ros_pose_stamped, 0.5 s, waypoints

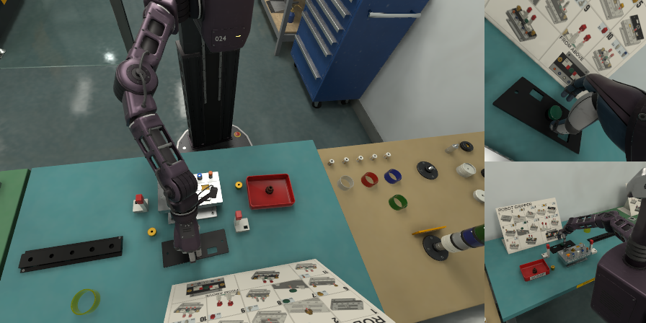R 672 -290 53, 0 1 -100, 98 -19 0, 46, tips 12 10 105, 20 68 105, 5 69 105, -9 34 55, -18 33 50. Base. Camera 831 -291 749, -45 28 -85, 37 92 10
pose: {position: {x: 0.6716, y: -0.2903, z: 0.0526}, orientation: {x: -0.770, y: -0.638, z: -0.002, w: 0.002}}
gripper: {position: 0.0459}
thumb: {thumb_x: 0.0122, thumb_y: 0.0101, thumb_z: 0.1045}
index: {index_x: 0.0198, index_y: 0.0683, index_z: 0.1051}
middle: {middle_x: 0.0050, middle_y: 0.0688, middle_z: 0.1051}
ring: {ring_x: -0.0087, ring_y: 0.0338, ring_z: 0.0552}
little: {little_x: -0.0182, little_y: 0.0331, little_z: 0.0497}
base: {forward: 0.0000, left: 0.0000, turn_left: 0.000}

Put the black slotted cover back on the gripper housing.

pose: {position: {x: 0.6714, y: -0.2922, z: 0.0225}, orientation: {x: -0.754, y: -0.657, z: -0.002, w: 0.000}}
gripper: {position: 0.0289}
thumb: {thumb_x: 0.0123, thumb_y: 0.0184, thumb_z: 0.1046}
index: {index_x: 0.0198, index_y: 0.0586, index_z: 0.1051}
middle: {middle_x: 0.0049, middle_y: 0.0591, middle_z: 0.1051}
ring: {ring_x: -0.0088, ring_y: 0.0338, ring_z: 0.0554}
little: {little_x: -0.0183, little_y: 0.0335, little_z: 0.0489}
base: {forward: -0.0001, left: 0.0000, turn_left: 0.000}
